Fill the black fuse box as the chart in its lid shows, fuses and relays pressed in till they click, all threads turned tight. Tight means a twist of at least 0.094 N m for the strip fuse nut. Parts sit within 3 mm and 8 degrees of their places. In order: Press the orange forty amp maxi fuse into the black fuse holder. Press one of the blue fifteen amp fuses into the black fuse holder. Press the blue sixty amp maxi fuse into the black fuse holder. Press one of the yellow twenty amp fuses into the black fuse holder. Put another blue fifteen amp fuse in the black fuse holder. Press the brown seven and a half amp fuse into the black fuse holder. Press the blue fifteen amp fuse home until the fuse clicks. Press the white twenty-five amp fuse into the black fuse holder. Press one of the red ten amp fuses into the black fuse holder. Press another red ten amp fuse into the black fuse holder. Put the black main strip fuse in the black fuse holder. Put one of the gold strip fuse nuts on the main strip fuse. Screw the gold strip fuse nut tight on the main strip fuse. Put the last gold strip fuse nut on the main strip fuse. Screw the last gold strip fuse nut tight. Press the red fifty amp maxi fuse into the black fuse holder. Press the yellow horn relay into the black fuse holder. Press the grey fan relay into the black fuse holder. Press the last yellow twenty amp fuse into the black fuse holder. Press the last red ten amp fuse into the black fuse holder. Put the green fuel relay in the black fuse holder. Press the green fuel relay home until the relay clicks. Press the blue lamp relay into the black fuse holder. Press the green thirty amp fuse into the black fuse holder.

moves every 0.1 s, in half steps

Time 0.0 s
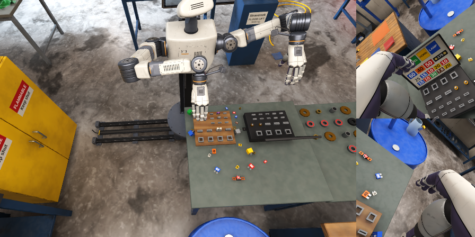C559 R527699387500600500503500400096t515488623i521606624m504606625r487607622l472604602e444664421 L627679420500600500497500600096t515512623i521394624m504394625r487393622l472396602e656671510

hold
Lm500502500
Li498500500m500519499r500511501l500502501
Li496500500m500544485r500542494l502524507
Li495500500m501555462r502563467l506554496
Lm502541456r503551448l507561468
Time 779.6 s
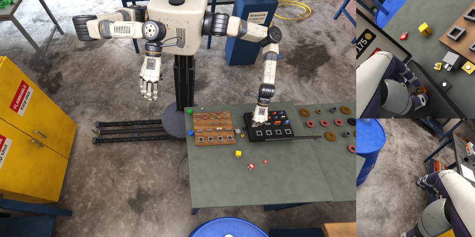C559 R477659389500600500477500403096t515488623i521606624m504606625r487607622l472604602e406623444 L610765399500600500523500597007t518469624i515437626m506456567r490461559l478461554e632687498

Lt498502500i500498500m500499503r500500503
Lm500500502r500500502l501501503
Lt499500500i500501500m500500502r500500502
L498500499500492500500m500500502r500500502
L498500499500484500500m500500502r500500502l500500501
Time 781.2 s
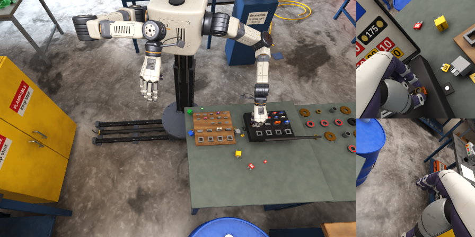C559 R478659389500600500477500403096t515488623i521606624m504606625r487607622l472604602e406623444 L610765399500600500496500600002t515465624i516441626m506456574r490460566l478461559e625699503

Lt504471487i506530485l501500497
L500500500500510500500m500500497r500500497
L500500500500524500500t503472487m500500497r500500497l501499498
L499500502500538500500m500500497l501499498
L499500502500548500500m500500497r500500497l500500498
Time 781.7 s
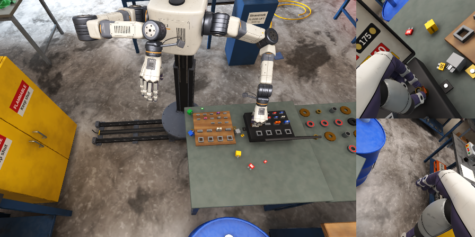C559 R478659389500600500477500403096t515488623i521606624m504606625r487607622l472604602e406623444 L610765399500600500516500599000t517464624i516442625m507456569r490460561l479460555e630692500

L499500502500548500500m500500497r500500497l500500498e530436460
L499500502500542500500e513470475
L497500500500526500500t499473487i506529485m500500497r500499498l500499498
Lt498476490i505525488
Lt498490496i502511496m500500499
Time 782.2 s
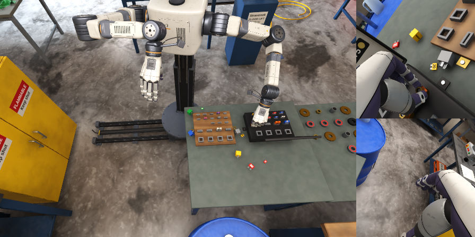C559 R478659389500600500477500403096t515488623i521606624m504606625r487607622l472604602e406623444 L610765399500600500540500592000t520464624i516442625m507456565r491459558l479459552e634684494

Lt500501500i500499500m500500502r500501501l500501501
L499498502t500503500i500497500
L499496502t500504500i500496500
L499496502
Li499498500
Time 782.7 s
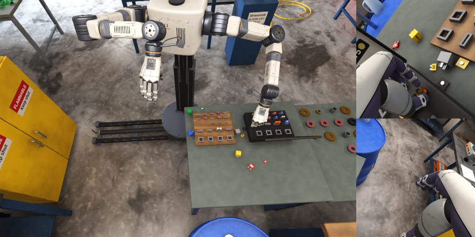C559 R477659389500600500477500403096t515488623i521606624m504606625r487607622l472604602e406623444 L610765399500600500540500592007t519468624i516438625m507456567r491460559l478460553e634683494

Lt498502500i499498500m500501503r500500502l500500503
Lt497502501m500502504r500501503
L501498498t497502501m500501504r499499504l500500503
L501488498t498501500m500501503r499499504l500500503e495510509
L500474500m500500502e492518519
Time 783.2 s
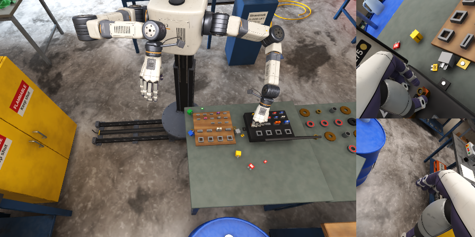C559 R478659389500600500477500403096t515488623i521606624m504606625r487607622l472604602e406623444 L610763399500600500540500592009t516471624i515436625m507458572r490460564l478460558e634684495

L499466502t499500500m499500502r500500502e493514518
L500466500r500500502l501500501e494512516
L500476500m500499501e494510511
Lm500499501
hold
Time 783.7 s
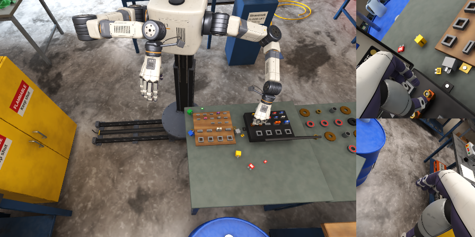C559 R478659389500600500477500403096t515488623i521606624m504606625r487607622l472604602e406623444 L610757399500600500540500592009t515471624i515436625m506457574r490460566l479460559e632687499

hold
L487494510500498500500
L469488518500494500500e490518525
L456488505500484500500e479542519
L453492484500472500500
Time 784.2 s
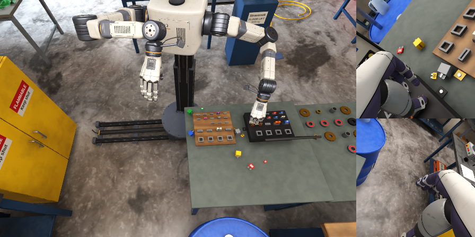C559 R478659389500600500477500403096t515488623i521606624m504606625r487607622l472604602e406623444 L604755401500600500532500595009t515471624i515436625m506457574r490460566l479460559e630691502

L450494466500462500500
L446498458502456501500
L443498447500450500500
L441498440500446500500
L437496438499444502500
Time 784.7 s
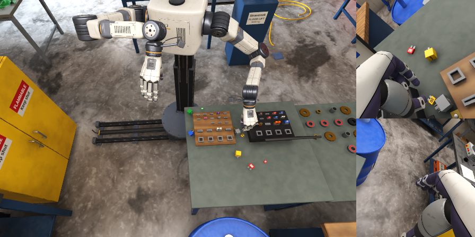C559 R478659389500600500477500403096t515488623i521606624m504606625r487607622l472604602e406623444 L589755387500600501489499599009t515471624i515436625m506457574r490460566l479460559e620709490

L436498436498442499500
L437500432498442499500
L444500427498442499500
L463506422500450500500
L485514418500458500500
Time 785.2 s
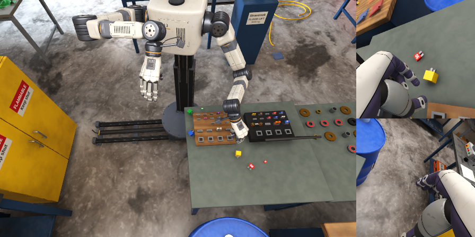C559 R477659389500600500477500403096t515488623i521606624m504606625r487607622l472604602e406623444 L576755368499600500442500582009t515471624i515436625m506457574r490460566l479460559e597726465

L524524418500476500500
L557532420498490499500
L575534422498498499500
L577536423
L573534425
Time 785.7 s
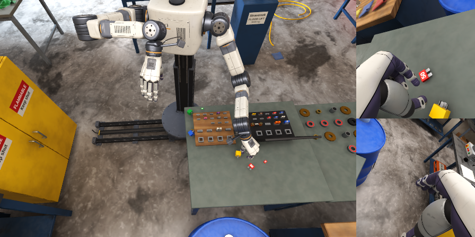C559 R478659389500600500477500403096t515488623i521606624m504606625r487607622l472604602e406623444 L591764347500600501436499577009t515471624i515436625m506457574r490460566l479460559e591723449

L567534429
L549532450
L530530473
L515520489
hold
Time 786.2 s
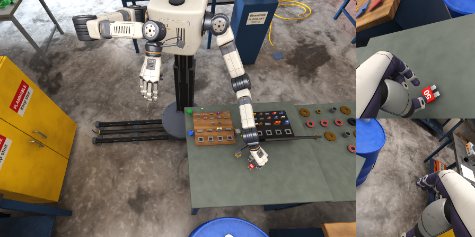C559 R478659389500600500477500403096t515488623i521606624m504606625r487607622l472604602e406623444 L600771338500600500436500577009t515471624i515436625m506457574r490460566l479460559e588718440

L502500501
hold
L502504501
L502520501500498500500
L502536501500496500500
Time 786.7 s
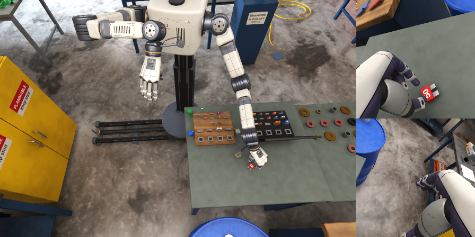C559 R478659389500600500477500403096t515488623i521606624m504606625r487607622l472604602e406623444 L600773338500600500436500577009t515471624i515436625m506457574r490460566l479460559e588719440

L500538500
L500532500
L500518500
hold
hold
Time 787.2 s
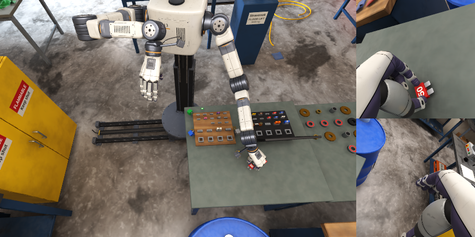C559 R477659389500600500477500403096t515488623i521606624m504606625r487607622l472604602e406623444 L600778338500600499435500576010t515471624i515436625m506457574r490460566l479460559e586719440

Lt500495500
hold
Lt500495500
Lt500494500
Lt500494500
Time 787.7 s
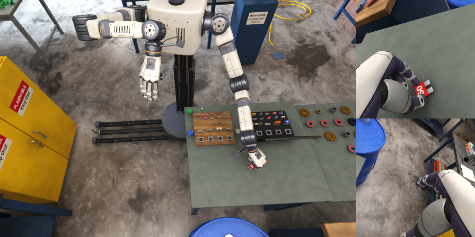C559 R477659389500600500477500403096t515488623i521606624m504606625r487607622l472604602e406623444 L600778338500600499435500576007t515467625i515434626m506457574r490460566l479460559e586719440

Lt500493500
Lt500492499
Lt500492499
Lt501493498i501505499
Lt501490496i502511497m500500498r500500498l500500498
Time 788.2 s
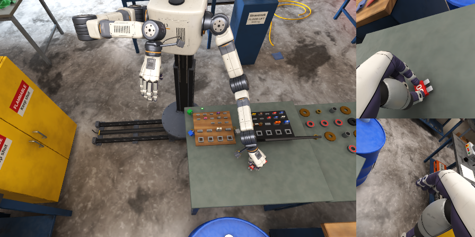C559 R477659389500600500477500403096t515488623i521606624m504606625r487607622l472604602e406623444 L600778338500600499435501576000t515461625i515434626m506457574r490460566l479460559e586719440

Lt502486494i503516495m500500497r500500497
Lm500500497l501500497
L502504501m500500497r500500497
L500496500m500500497r500500497l501499498
L500486500m500500497l500500498
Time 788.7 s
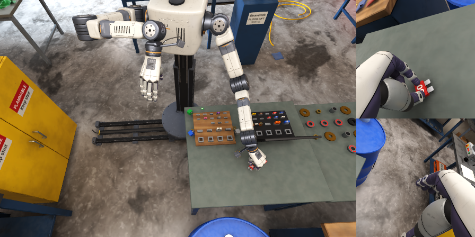C559 R478659389500600500477500403096t515488623i521606624m504606625r487607622l472604602e406623444 L600778338500600500435500576001t515461625i516435626m506456569r490460561l479460555e586719440

L500470500m500500497r500500497l500500498
L502464501
L499474502m500500497r500499497l500499498
hold
Lm500500497r500499498l500499498
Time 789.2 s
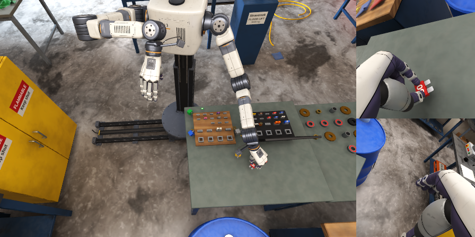C559 R478659389500600500477500403096t515488623i521606624m504606625r487607622l472604602e406623444 L600772338500600500435500576001t515461625i516435626m506456565r490459558l478459553e588719440

L501500498
L500498500
L493486505500502500500m500499499r500499499l500499499
L480474512500506500500
L453478526500518500500e517510527
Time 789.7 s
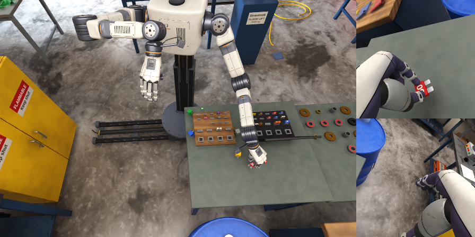C559 R478659389500600500477500403096t515488623i521606624m504606625r487607622l472604602e406623444 L597768340500600500437500578001t515461625i516435626m506455563r490458556l478458551e589719442

L424490541502528501500r499498499
L404496550502534501500
L400498552500534500500
L398498553500536500500
L398498553502536501500
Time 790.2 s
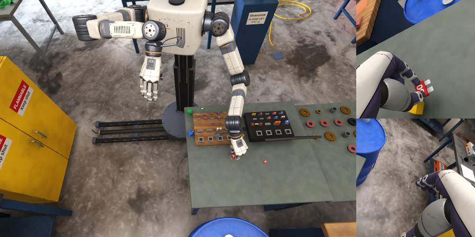C559 R478659389500600500477500403096t515488623i521606624m504606625r487607622l472604602e406623444 L574767351500600500462500592001t515461625i516435626m506455563r490457556l478458551e591725453

L402498552502536501500
L405504548500536500500e505508522
L436530533499532502500
L469556516500526503500
L492556506502516501500
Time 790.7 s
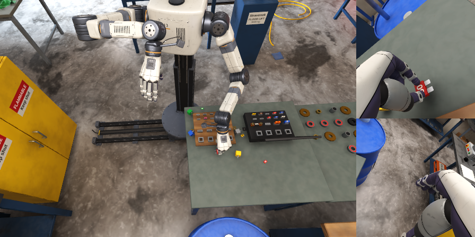C559 R477659389500600500477500403096t515488623i521606624m504606625r487607622l472604602e406623444 L554775361500600500492500600001t515461625i516435626m506455563r490457556l478458551e591727459

L500536500
L501518498
hold
hold
hold
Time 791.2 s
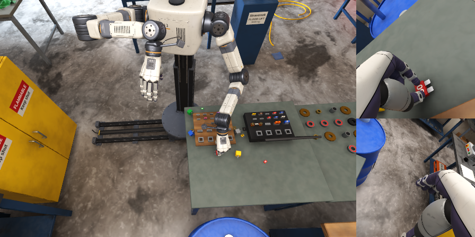C559 R477659389500600500477500403096t515488623i521606624m504606625r487607622l472604602e406623444 L554778361500600500493500600001t515461625i516435626m506455563r490457556l478458551e591728460

hold
hold
Lt501491497i501512497m500500502r500501502l501501502
Lt500502499i500505499m500501507r500502506l500501503
Lt500510500i499500500m500500508r500501506l501502507
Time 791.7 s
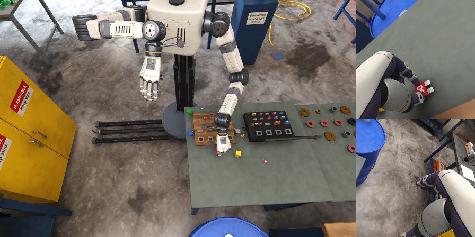C559 R478659389500600500477500403096t515488623i521606624m504606625r487607622l472604602e406623444 L554778361500600500493500600002t515464624i516436625m506456567r490458559l478459553e591728460

Lt500510500i499498500m500501505r500502508l500501504
Lt500509500m500500502
Lt500504500m500500502l500500502
Lt500501500m500500502
L500498500m500500502
L500482500m500500502
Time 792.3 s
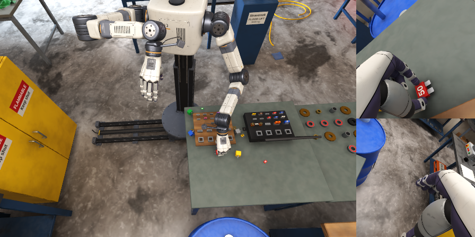C559 R478659389500600500477500403096t515488623i521606624m504606625r487607622l472604602e406623444 L554778361500600500493500600012t515473624i515434626m507457572r490460566l478460558e591728460

L503468500501502506500m500500502l501501501
L514470499499502523500
L527480499500502541500t500499500i500502500
L534488497499502554500t500494499i501506499m500500499r500500499
L537490497500504560500t500499500i500501500m499500500r500499500
